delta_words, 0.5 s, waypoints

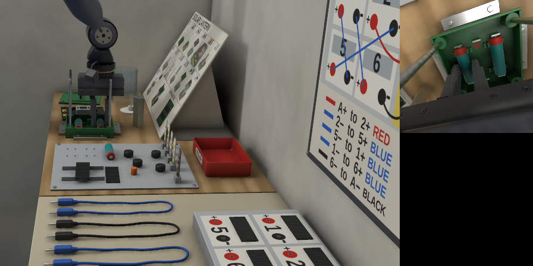R -219 461 1427, 0 100 -1, -98 0 -19, 22. Base. Camera 1283, 2 31 95, 100 -7 0

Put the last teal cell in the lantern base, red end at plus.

R right 1 up 22 tipaway 0 B500500500
